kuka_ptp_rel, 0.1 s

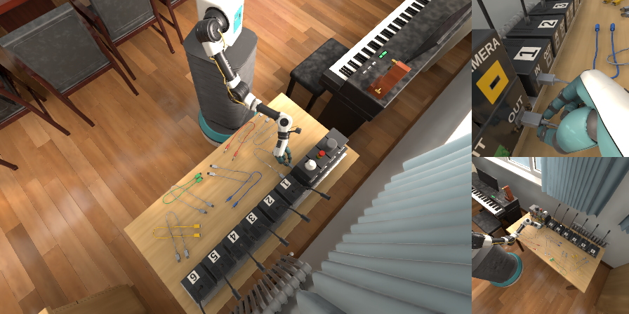R joints 31 10 61 -44 -66 133, 610 -453 48, 67 -24 -71, -34 -94 0, 3, tips 15 34 125, 16 59 126, 6 44 74, -10 40 66, -21 39 60. Torso joints 325. Base. Camera 536 -929 1199, -16 31 -94, 89 45 0

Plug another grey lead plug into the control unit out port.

GRIP(0.0)
SET_thumb({thumb_x 0.0, thumb_y 0.9, thumb_z -0.1})
SET_index({index_x 0.0, index_y -1.0, index_z -0.1})
SET_middle({middle_x 0.0, middle_y 0.1, middle_z -0.9})
SET_ring({ring_x 0.0, ring_y 0.0, ring_z -1.0})
SET_little({little_x 0.0, little_y -0.4, little_z -1.2})
